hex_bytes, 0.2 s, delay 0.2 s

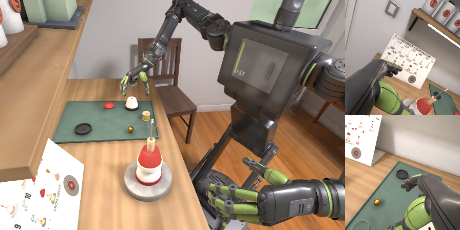R -108 465 768, 10 90 -42, -96 -2 -28, 86, tips 15 -3 125, 24 97 125, 7 98 125, -10 40 66, -21 39 59. L 159 318 248, -59 38 71, 77 0 64, 96, tips 15 12 123, 21 -106 124, 4 -106 125, -13 -107 122, -28 -104 102. Base. Camera 625, 7 59 80, 99 -12 0

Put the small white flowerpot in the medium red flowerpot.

59F7FF7737B58368B519F800800800800800800800800800800800800800800800803804801800800800000800800800800800800800800800800800800800800800800800800
